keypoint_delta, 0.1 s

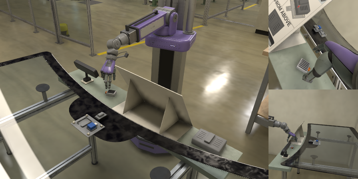R -137 717 1232, 0 100 0, -27 0 -96, 92, tips 15 -6 122, 24 100 120, 6 101 123, -9 31 78, -18 32 70. Base. Camera 808, 0 53 85, 100 -1 0

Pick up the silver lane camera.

R500503500499500496502500505t500502500i500499500m500499500r500500499l500500500 B500500500
